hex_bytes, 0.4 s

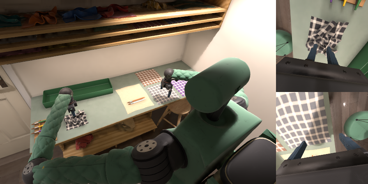R 292 936 1031, 0 100 -1, 44 0 -90, 110. L -468 943 758, 0 100 0, -44 0 90, 32. Base. Camera 1045, 3 68 74, 100 -4 0

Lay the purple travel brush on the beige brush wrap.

7FA8017FD800800800000C797F180A800800800B67800800800
